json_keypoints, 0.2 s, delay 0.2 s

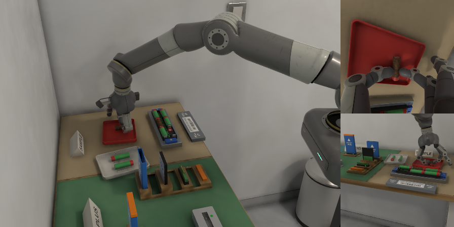R 757 -350 18, 9 -19 -98, 43 -88 22, 13, tips 0 -21 158, 30 95 176, 0 15 162, -30 94 176. Camera 527 795 715, 3 -87 -49, -100 -3 -1
{"arm": {"points": [745.5, -326.7, 135.0, 749.8, -335.6, 14.3, 763.8, -364.3, 21.3], "thumb": [0.0, -21.0, 158.0], "index": [30.3, 94.8, 176.0], "middle": [0.0, 14.9, 161.6], "ring": [-30.3, 94.2, 176.1]}}

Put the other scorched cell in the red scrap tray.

{"arm": {"points": [745.6, -326.5, 152.0, 748.8, -333.7, 30.8, 763.4, -366.7, 38.8], "thumb": [0.0, -21.1, 158.0], "index": [30.3, 113.9, 165.0], "middle": [0.0, 19.0, 160.5], "ring": [-30.3, 114.2, 165.2]}}
